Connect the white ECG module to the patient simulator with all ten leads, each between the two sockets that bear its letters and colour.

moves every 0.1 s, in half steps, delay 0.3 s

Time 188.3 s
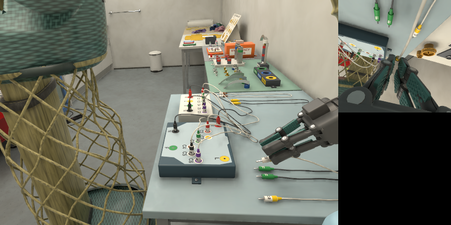C526 R552573354424564509487499401011e544431382

R469450537494510465500
R461462553493510463500
R454476565491508464500
R449490577490508467500
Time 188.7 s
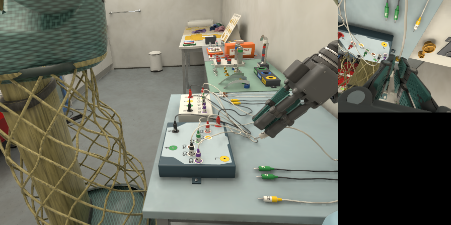C526 R547560360445583510480499402011e533403382

R444500586490510467500
R441504589490510467500
R441506589492508466500
R444510586491508464500
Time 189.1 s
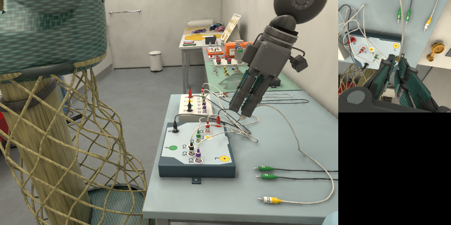C526 R536557376469595507473498404011e524386389

R449518578489508465500
R458532568489508465500
R471550550489508465500
R482564531490508467500
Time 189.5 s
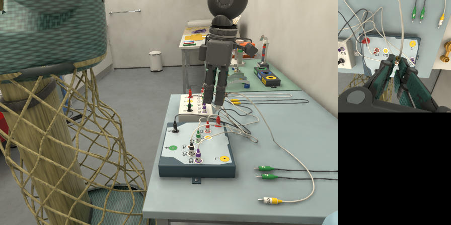C526 R523560395495600500467498406011e521381397

R490574516489508470500
R497570508491508473500
R500560504491506478500
R501544502494504483500
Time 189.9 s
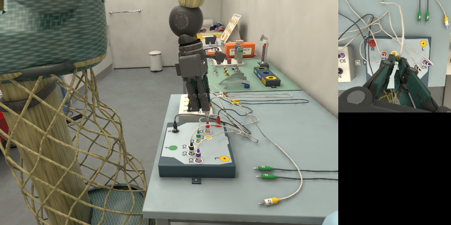C526 R518573403519598491461499408011e533399400

R500528500497502490500
R500514500498500496500
R500506500499500498500
hold
